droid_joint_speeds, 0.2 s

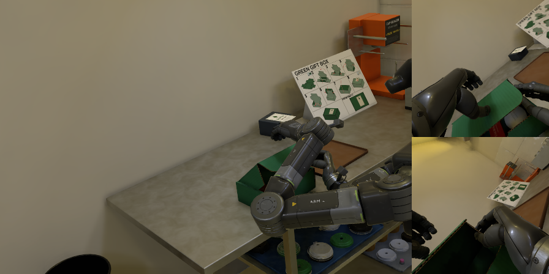R joints 60 13 -83 102 -63 -105 163, 547 -26 130, 94 25 25, 17 -94 30, 0, tips 15 38 124, 20 53 126, 4 51 125, -12 48 120, -27 48 109. L joints 87 36 -58 126 32 -84 59, 539 62 205, 52 -15 -84, -81 24 -54, 55, tips 15 -12 124, 21 -82 125, 4 -81 125, -12 -82 121, -28 -84 109. Torso joints 180. Base. Camera -475 1245 914, 71 -59 -38, -67 -73 -14

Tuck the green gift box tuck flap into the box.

[-0.14, -0.02, 0.14, 0.00, -0.15, 0.09, -0.04, 1.00, 0.011, -0.045, 0.014, 0.001, 0.031, 0.010, -0.001, 0.018, 0.006, 0.000, 0.007, -0.002, 0.003, 0.006, -0.002, -0.01, -0.01, -0.02, -0.05, 0.05, 0.00, -0.03, 0.42, 0.000, 0.000, 0.000, 0.000, 0.000, 0.000, 0.000, 0.000, 0.000, 0.000, 0.000, 0.000, 0.000, 0.000, 0.000, 0.000, 0.000, 0.000, 0.00]
